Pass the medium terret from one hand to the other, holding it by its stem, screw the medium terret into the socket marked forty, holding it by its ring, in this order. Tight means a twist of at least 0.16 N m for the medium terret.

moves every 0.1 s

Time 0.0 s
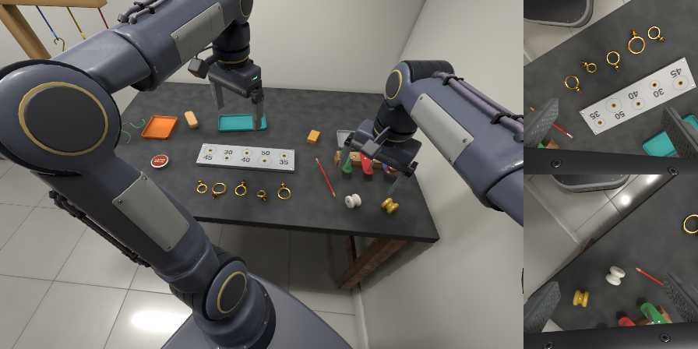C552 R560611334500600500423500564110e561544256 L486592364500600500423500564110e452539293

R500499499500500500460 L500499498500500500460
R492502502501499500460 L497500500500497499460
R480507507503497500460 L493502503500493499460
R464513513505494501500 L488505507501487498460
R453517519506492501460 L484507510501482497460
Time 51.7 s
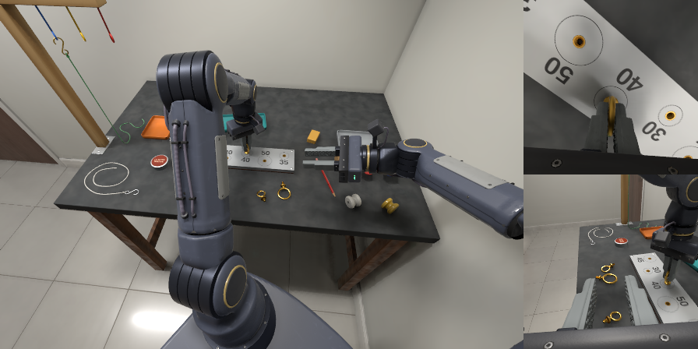C552 R527613350406525523522496597030e601570266 L486656401499600501408500462005e473555335

L500499496499563500500
L500499496499563500500
L500499496499561500500
L500499496499562500500
L500499496499561500500e485506504
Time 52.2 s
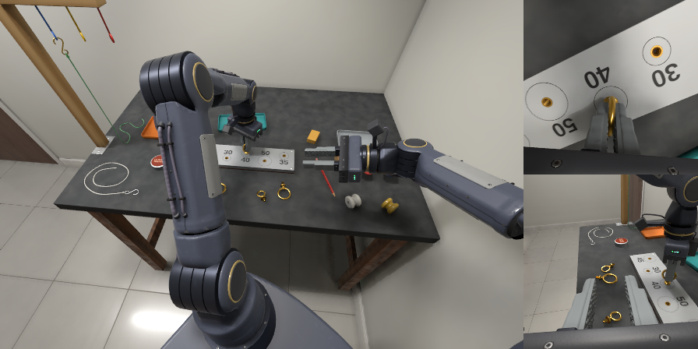C552 R527613350406525523522496597030e601570266 L487657401500600501426500567005e466556336

L499499496499562500500
L499499496500562500500
L499499497500562500500
L499499497500561500500
L499499497500562500500
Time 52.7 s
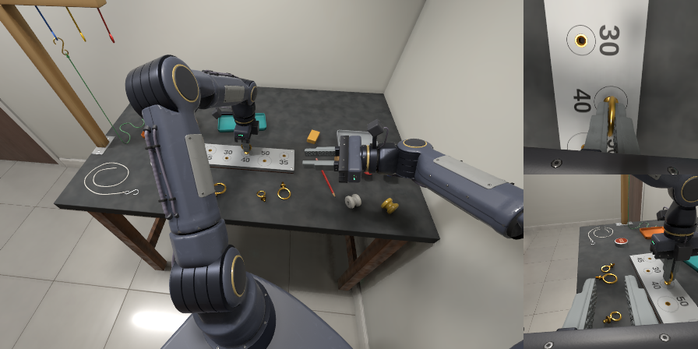C552 R527613350406525523522496597030e601570266 L487657401501600500527500596005e459559337

L499499497500563500500
L499500497500562500500
L499500498500563500500
L499499498500562500500
L499499498500558500500
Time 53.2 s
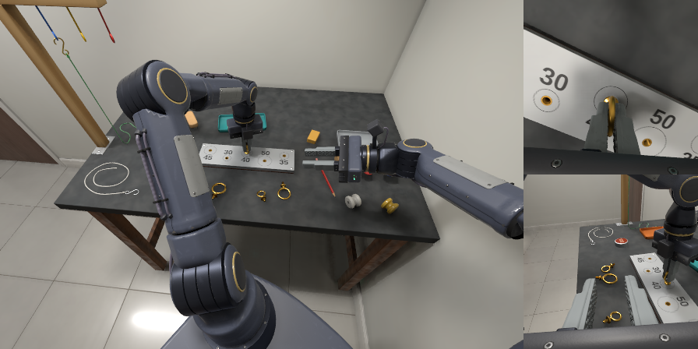C552 R527613350406525523522496597030e601570266 L487657401500600500596500527005e454562339

L499499498500537500500
L500499498500514500500
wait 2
L500499498500499500540
L500499498500499500540
L500499498500499500540
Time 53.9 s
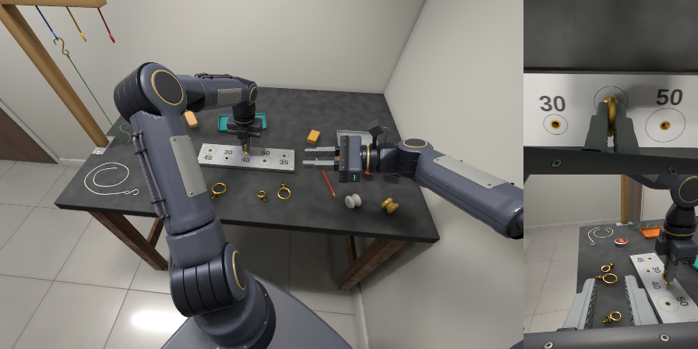C552 R527613351406525523522496597030e601570266 L486657401500600500598500483005e453563339

L500499498500500500540
L500499498500500500540
L500499499500499500529
hold
hold
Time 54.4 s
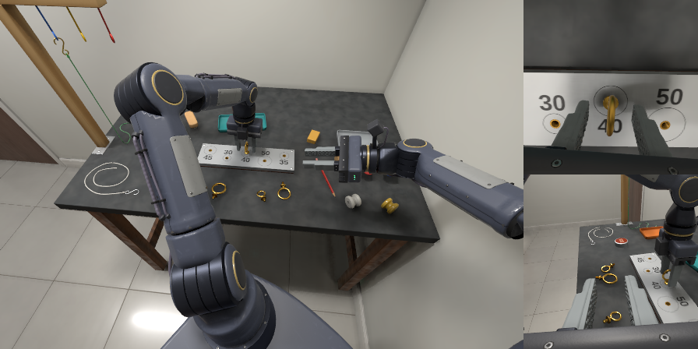C552 R527613351406525523522496597030e601570267 L486657400500600499599500483050e453563339

hold
hold
L500499499501487500500
L500499499501463500500
L500498499500446500500
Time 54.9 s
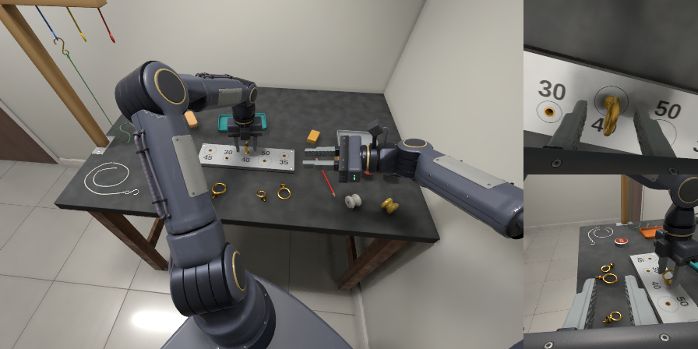C552 R527613351406525523522496597030e601570267 L486657400500600500598500518050e454562339

L500498499500440500500
L501499499500438500500
L501499499500439500500
L500499499500439500500e508497500
L500499499500439500500
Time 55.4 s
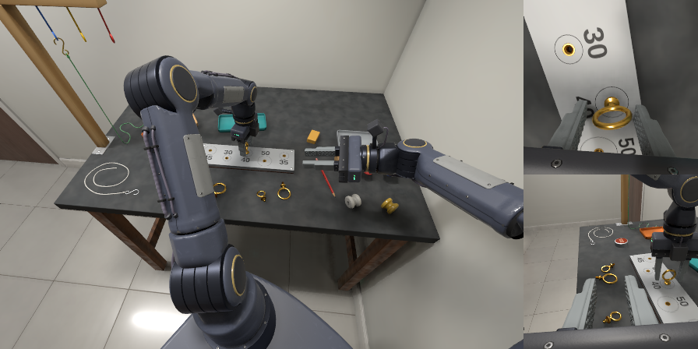C552 R527613351406525523522496597030e601570267 L487657401501600500527500596050e459559338

L500499499500438500500
L500498499500438500500
L500498499500438500500
L500499499500439500500
L500499499500438500500
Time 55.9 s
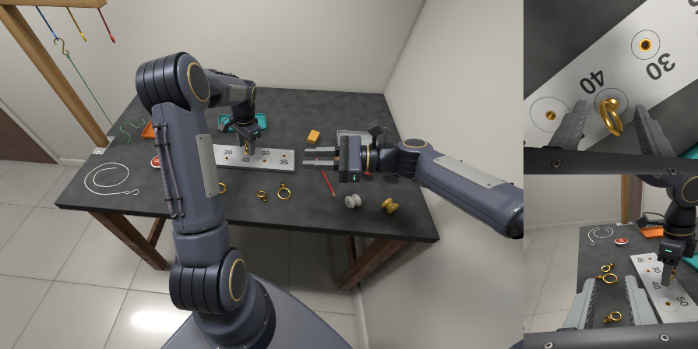C552 R527613351406525523522496597030e601570267 L486657401500600501425500567050e465557337

L500499498500438500500
L500499498500438500500
L500499499500439500500
L500499499500439500500
L500499499500439500500
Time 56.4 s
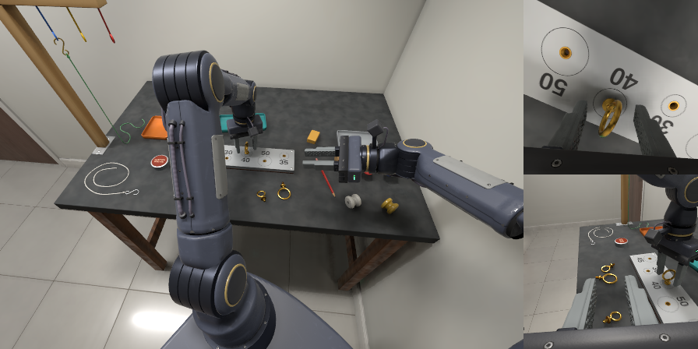C552 R527613351406525523522496597030e601570267 L486657401500600501404500472050e472555336

L500499499500438500500
L500499499500437500500
L500499498500438500500
L500499498500439500500e512501500
L500499498500438500500
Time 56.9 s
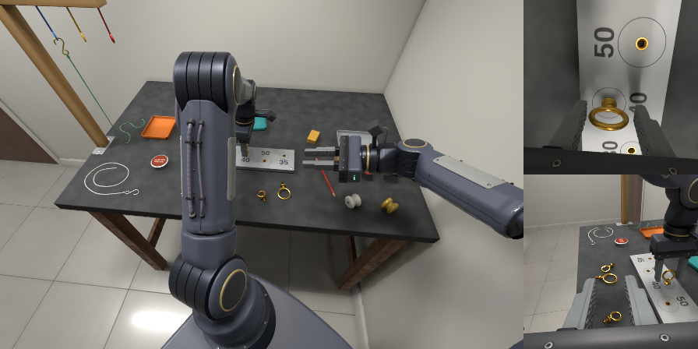C552 R527613351406525523522496597030e601570267 L486657401500600500496500400050e479555335

L500498499500439500500
L501498499500439500500
L500499499500439500500
L500499498500438500475
L500499498500438501500
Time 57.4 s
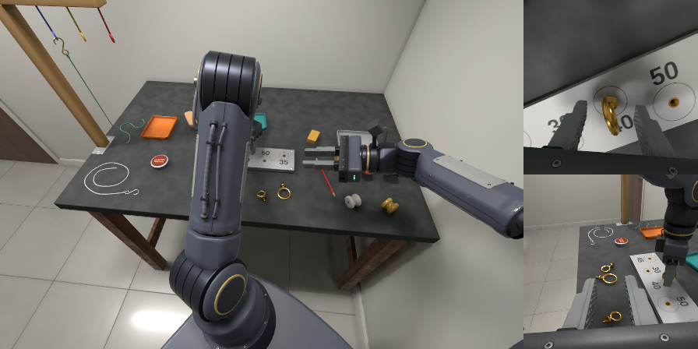C552 R527613351406525523522496597030e601570267 L486657400500600499588499453050e488555335

L501499499500453501460
L501499499500476500460
L499499499501493500461
hold
hold
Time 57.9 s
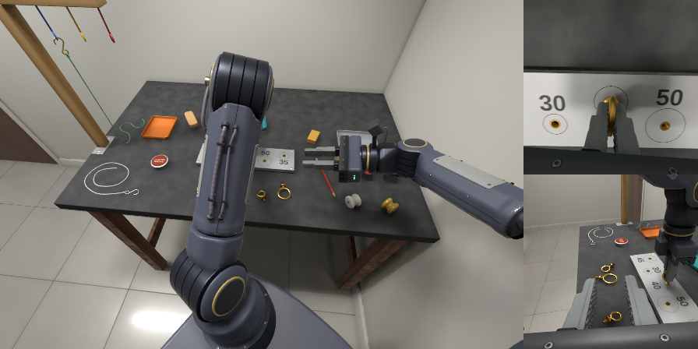C552 R527613351406525523522496597030e601570267 L486657401500600500599500484006e492556334

hold
L500499499500514500500
L500499499500538500500
L500499499500556500500
L500499499500561500500
